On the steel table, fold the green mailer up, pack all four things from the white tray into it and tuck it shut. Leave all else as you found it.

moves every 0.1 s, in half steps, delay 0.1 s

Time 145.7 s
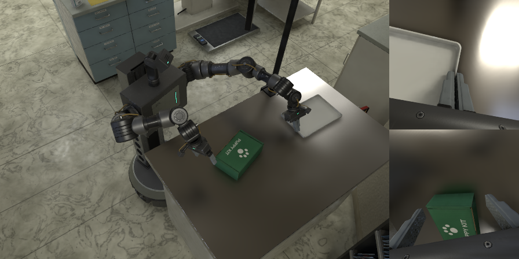C553 R511819442536593492429533562101e424765447 L641854509526587458414500448002e572798578

hold
hold
hold
L500486500
L500460500e488490479
L496432500500500500506e478478470
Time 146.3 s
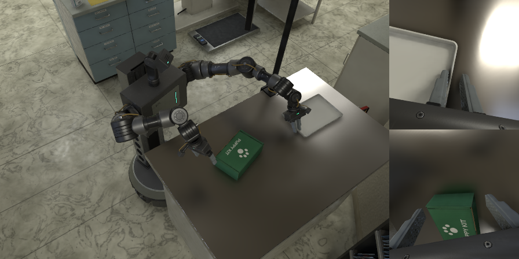C553 R511819442536593492429533562101e424765447 L641854510526587458414500448020e572798578

L490418499
L482418502500500500524
L473432507
L467446512500500500522
L467454512
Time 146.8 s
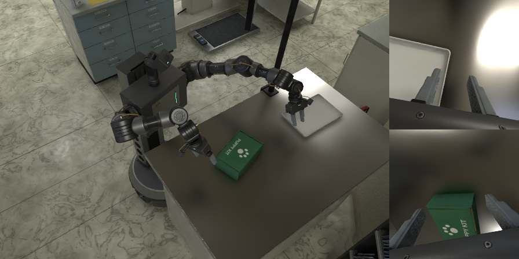C553 R511819442536593492429533562101e424765447 L638836510525587457414500449044e566790573

L465456510500500500522
L465456508
L471466507
hold
hold
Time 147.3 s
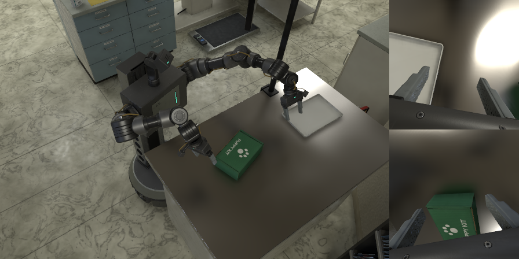C553 R511819442536593492429533562101e424765447 L630825512526587457414500449080e564781581

L502502500
hold
hold
hold
hold
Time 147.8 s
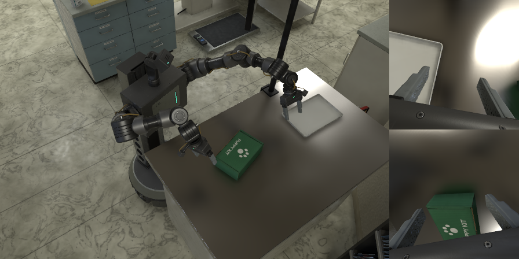C553 R511819442536593492429533562101e424765447 L629824512526587458414500448080e564781581

hold
hold
hold
hold
hold
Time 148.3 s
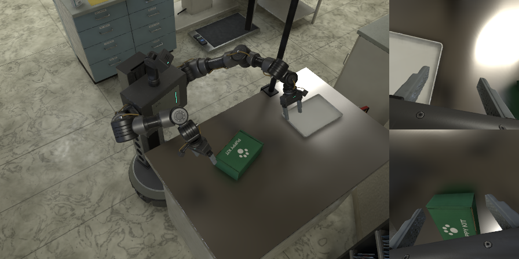C553 R511819442536593492429533562101e424765447 L629824513526587458414500448080e564781581

hold
hold
hold
hold
hold
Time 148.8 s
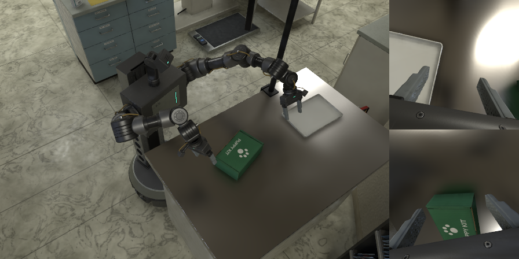C553 R511819442536593492429533562101e424765447 L629824513526587458414500448080e564781581

done
